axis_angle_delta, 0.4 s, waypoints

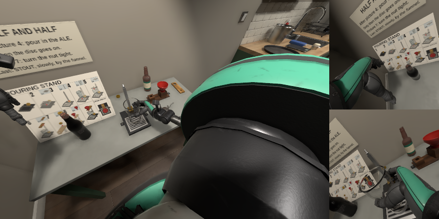R 471 -285 129, 66 67 -34, 71 -71 -1, 72, tips 15 4 124, 21 92 125, 4 91 125, -12 89 122, -28 88 109. L 584 62 331, 0 0 -100, -100 0 0, 96, tips 15 12 123, 21 -106 124, 4 -106 125, -13 -107 122, -28 -104 102. Base. Head -50 47. Camera 74 -62 626, 40 -53 -75, -77 -64 4

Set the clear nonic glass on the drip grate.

right position: 0.0 0.1 -0.8; rotation: -0.59 -0.79 -0.15 0.8; gripper: 5.8; thumb: 0.2 3.1 -0.3; index: 0.0 -1.6 0.0; middle: 0.0 -0.9 -0.1; ring: 0.0 -0.3 0.0; little: 0.0 0.0 0.0
left position: 0.0 0.0 0.0; rotation: -0.63 -0.78 0.05 0.2
head: 0.1 -0.1
